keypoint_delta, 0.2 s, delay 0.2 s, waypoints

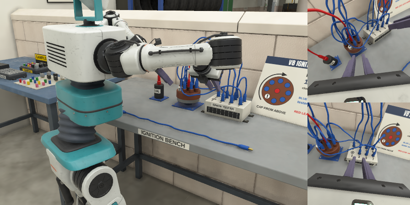R 272 360 1172, 44 66 61, 82 -1 -58, 24. L 69 358 1276, 58 74 36, 45 8 -89, 25. Base. Camera 521, 0 34 94, 100 1 0

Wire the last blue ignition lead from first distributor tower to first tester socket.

R490539387486506500494495514 L470502481450539473470530479 B500500500
